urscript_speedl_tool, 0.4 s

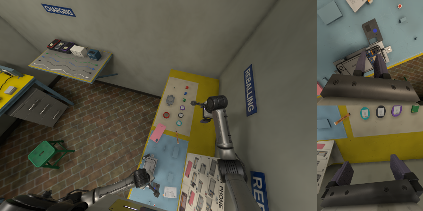R 300 659 257, -1 100 1, 19 -1 98, 94. L -66 859 -139, 17 96 -22, -79 0 -61, 23. Base. Camera 1799, 0 90 44, 100 0 0

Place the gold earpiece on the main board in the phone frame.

speedl(in_tool([0.000, 0.000, 0.000, 0.00, 0.00, 0.00]), a=5) # right
rq_move(0) # right
speedl(in_tool([-0.060, -0.007, -0.035, -0.36, -0.04, 1.35]), a=5) # left
rq_move(193) # left
set_base([0.000, 0.000, 0.000])
